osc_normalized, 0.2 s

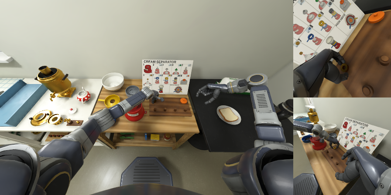R 470 -343 233, -30 49 -82, 85 52 0, 32, tips 15 14 124, 15 79 125, 6 44 74, -10 40 66, -21 39 60. L 610 -70 24, 0 0 -100, -88 47 0, 34, tips 15 -21 124, 24 -69 125, 6 -71 125, -10 -40 66, -22 -39 60. Base. Head 0 52. Camera 109 -2 711, 61 0 -79, 0 -100 0

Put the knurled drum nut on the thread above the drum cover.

[0.000, 0.000, 0.000, 0.000, 0.000, 0.000, 0.33, 0.000, 0.000, 0.000, 0.000, 0.000, 0.000, 0.000, 0.000, 0.000, 0.000, 0.000, 0.000, 0.000, 0.000, 0.000, 0.000, 0.000, 0.000, 0.000, 0.000, 0.000, 0.42, 0.000, -0.010, 0.000, 0.000, 0.027, 0.000, 0.000, 0.016, 0.000, 0.000, 0.000, 0.000, 0.000, 0.000, 0.000, 0.000, 0.000, 0.000, 0.000, 0.000]
